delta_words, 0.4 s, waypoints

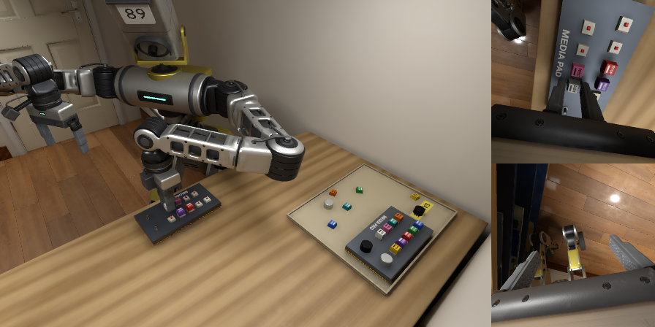R -497 425 663, 0 100 0, -95 0 32, 110. L -205 523 533, 0 100 -1, 66 0 -76, 24. Base. Camera 563, 0 59 80, 100 0 0

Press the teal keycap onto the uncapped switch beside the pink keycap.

R right 0 L right 9 up 18 ccw 4
